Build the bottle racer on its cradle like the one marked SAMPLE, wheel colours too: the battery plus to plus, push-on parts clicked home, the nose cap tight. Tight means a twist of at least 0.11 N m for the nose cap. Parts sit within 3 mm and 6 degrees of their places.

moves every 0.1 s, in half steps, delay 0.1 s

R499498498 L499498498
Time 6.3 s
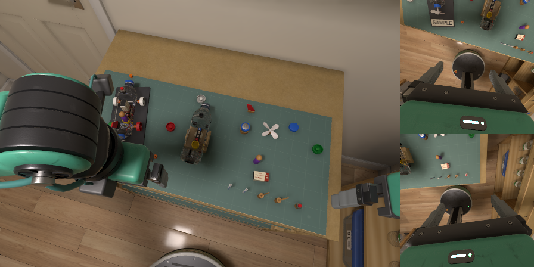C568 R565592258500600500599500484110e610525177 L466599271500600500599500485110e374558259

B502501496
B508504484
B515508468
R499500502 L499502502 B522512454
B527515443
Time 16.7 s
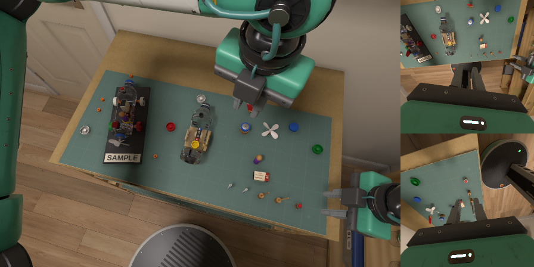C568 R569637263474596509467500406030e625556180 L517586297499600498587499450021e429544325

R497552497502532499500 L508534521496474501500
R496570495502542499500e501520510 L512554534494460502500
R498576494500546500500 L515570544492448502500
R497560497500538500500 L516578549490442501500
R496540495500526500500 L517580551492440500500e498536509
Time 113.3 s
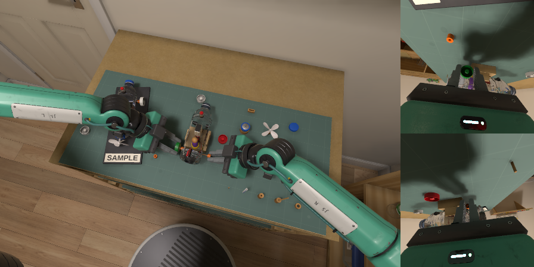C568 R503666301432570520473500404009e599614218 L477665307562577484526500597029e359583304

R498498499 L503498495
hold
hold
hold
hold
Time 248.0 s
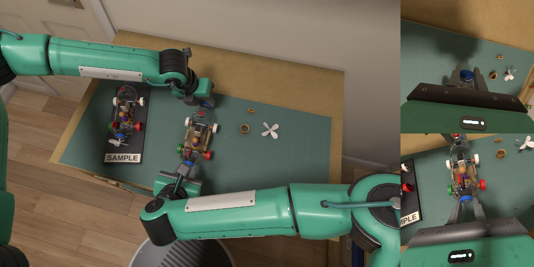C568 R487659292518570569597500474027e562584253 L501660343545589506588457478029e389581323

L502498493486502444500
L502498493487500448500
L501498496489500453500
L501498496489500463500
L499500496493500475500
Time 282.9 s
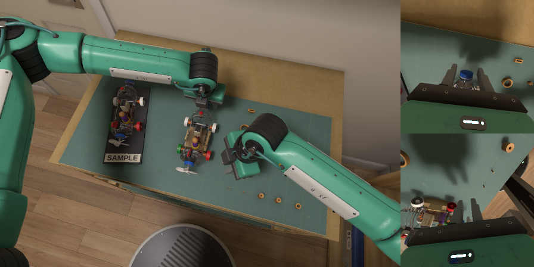C568 R513658291467594494519500402018e595602228 L500660342504599516597500476048e407583328

R481522526499546546500
R479524527503544545500
R482524524505538538500
R489520518504530528500
R492512509505518517500
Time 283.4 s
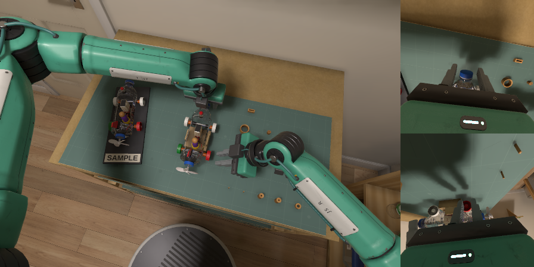C568 R509665298435575514479500402018e597621215 L500660342504599516597500476048e407583328

hold
hold
R499498498500500500500
hold
R497498497
R495498497
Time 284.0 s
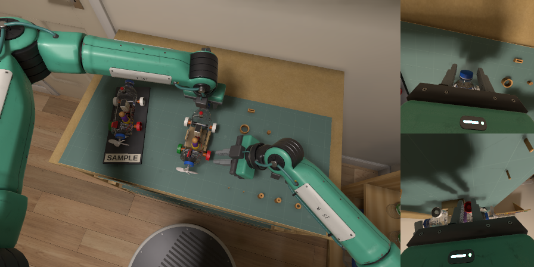C568 R508666299432571519474500403018e597626212 L500660342504599516597500476048e407583328

R491498498
R489498499
R489498499
R492498500
R496498499
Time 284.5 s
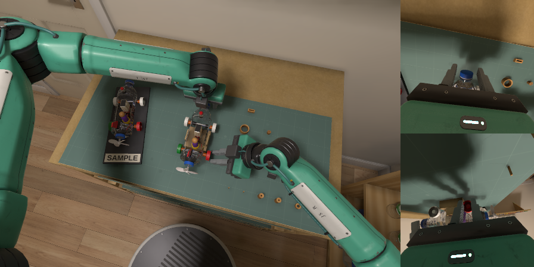C568 R506666300432571518474500403018e596626213 L500660342504599516597500476048e407583328

R498498499
R498498499
R498498499
hold
R499498496
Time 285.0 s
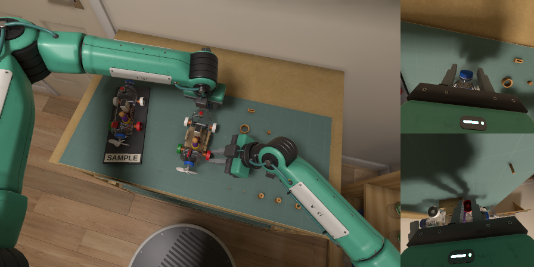C568 R505666300432571518474500403018e595626214 L500660342504599516597500476048e407583328

L501492496
L500484494
L498474494
L498464492
L495458491496492501500
L490456488488480501500
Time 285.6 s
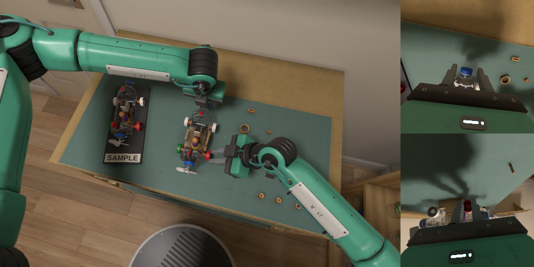C568 R504666300432571518474500403018e595626214 L500655341504599516597500476048e406581328

L486462487482470503470
L482474489478462502500
L480484489475458501500
L480486487472456498500
L479490485470452496500
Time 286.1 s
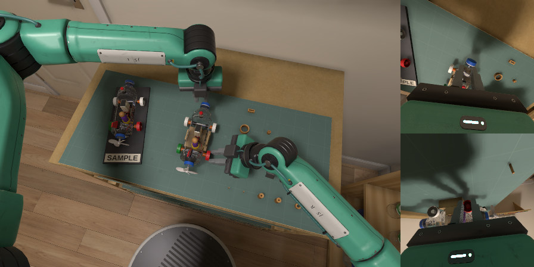C568 R505666300432571518474500403018e595626214 L496647339501600500600499505018e403579328

L475494484469448492500
L475498484469448488500
L475504484471448486500e444508481
L477508484472446483500
L477514484474446481500
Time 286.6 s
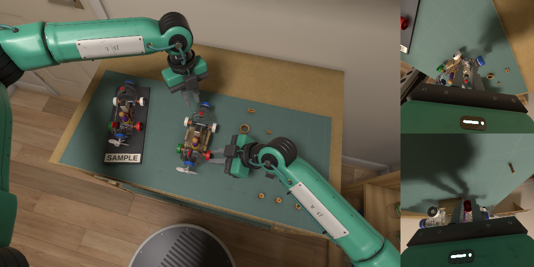C568 R504666300432571518474500403018e595626213 L489646336516595474586499551018e391581324

L475522484477448478500
L475530484480448475500
L475542484482446472500
L477554484483448471500
L480556487488456474500
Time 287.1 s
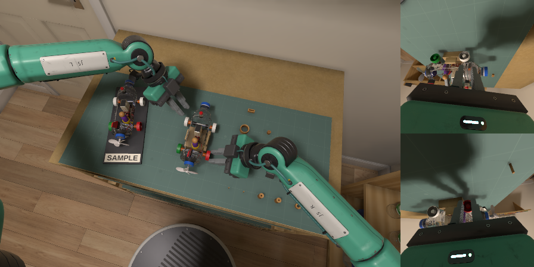C568 R504666300432571518474500403018e595626213 L482654332550581471550500587018e371586313

L485550490493466481500
L492534494497478488500
L497516497
hold
L501496498500500500500
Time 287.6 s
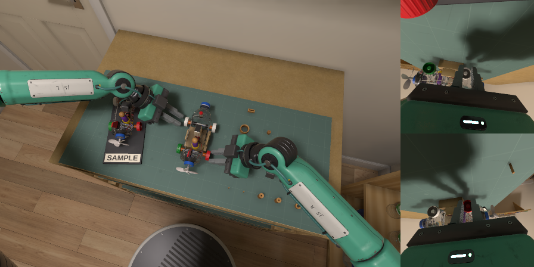C568 R505666300432571518474500403018e595626213 L478666330568571483525500597018e362588306

L501496496
L503498495
L507498494
L508496493
L511496495
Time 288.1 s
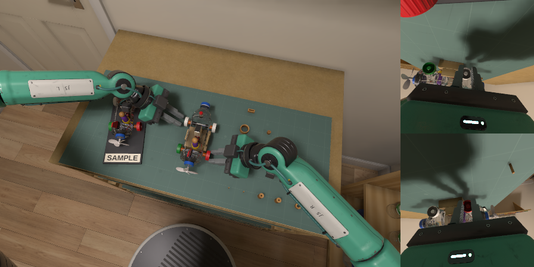C568 R504666300432571518474500403018e595626213 L479666330568571482524500597018e363588306

L511496495
L509498495
L505498496
L503498497
hold
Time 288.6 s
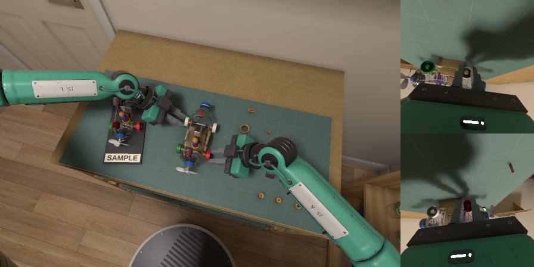C568 R505666300432571518474500403018e595626213 L481665329568571482525500597018e364589307

hold
R503498497 L497496497
R507498496 L493496498
R515494494498500501500 L485494500
R523486491 L478488504
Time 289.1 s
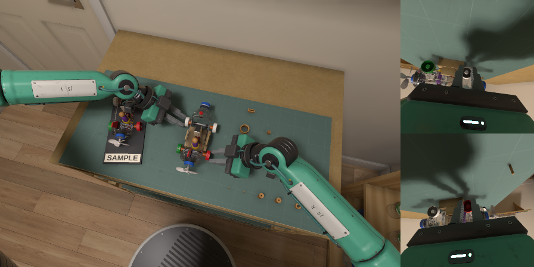C568 R505666300432571518474500403018e595626213 L481665329568571482525500597018e364588307

R532476489 L473472508
R540464486 L472452510
R542456488500500500540 L475444514499500498540
R542460488500500500540 L477448515499500498540
R542468486500498500531 L480454516500500500529
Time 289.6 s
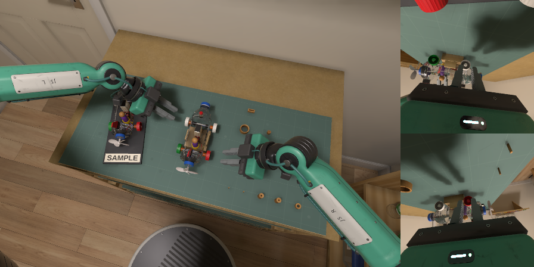C568 R514659298432571518474499403028e601622209 L474656332569570482525500597030e358584303

R540472486 L482456518
R544470487 L484458515
R552462485 L485462513
R551462483 L490472507
R542470486
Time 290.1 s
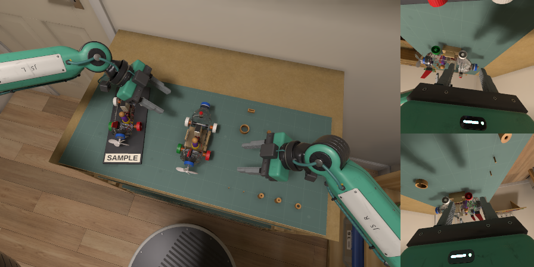C568 R526650295432571517475499403059e608617203 L469645337569570482525500597059e354581299

R524482491
R512490497
L499498498
hold
R499500496
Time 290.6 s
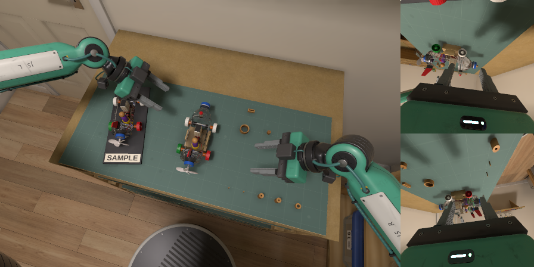C568 R532645293432571517475499403059e611614200 L468644338569570482525500597059e354580299

hold
hold
R499500496
hold
hold
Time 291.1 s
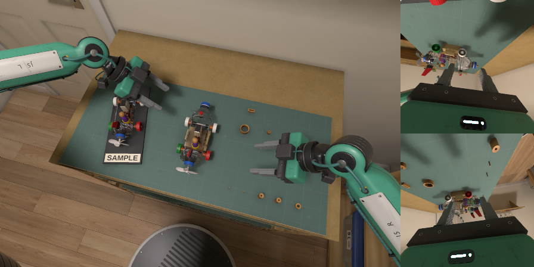C568 R532646293432571517475499403059e611615200 L468644338569570482525500597059e354580299

hold
hold
hold
hold
hold
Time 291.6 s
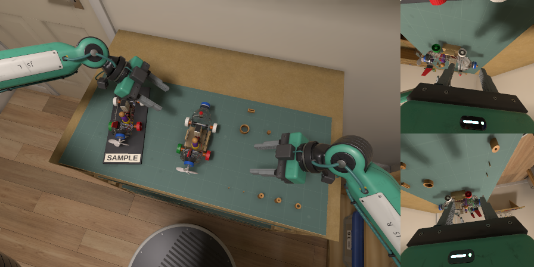C568 R532646293432571517475499403059e611615200 L468644338569570482525500597059e354580299

hold
hold
hold
hold
hold
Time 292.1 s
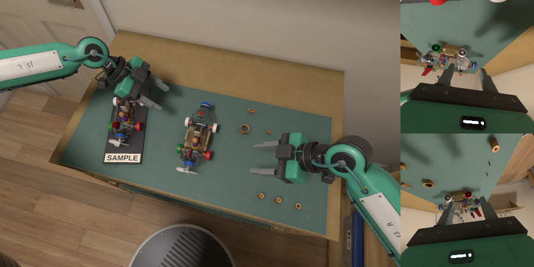C568 R532646293432571517475499403059e611615200 L468644338569570482525500597059e354580299

done
